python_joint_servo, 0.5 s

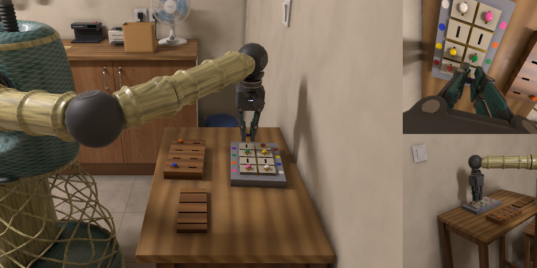R joints 98 15 91 82 97 94 -40, 798 103 86, 0 0 -100, -96 -29 0, 14. Torso joints 501. Camera 1008 -863 571, -31 84 -45, 94 35 0
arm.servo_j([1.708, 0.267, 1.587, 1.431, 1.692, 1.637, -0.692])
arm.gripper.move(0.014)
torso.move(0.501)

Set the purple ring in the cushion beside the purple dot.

arm.servo_j([1.685, 0.269, 1.584, 1.441, 1.672, 1.624, -0.687])
arm.gripper.move(0.009)
torso.move(0.498)
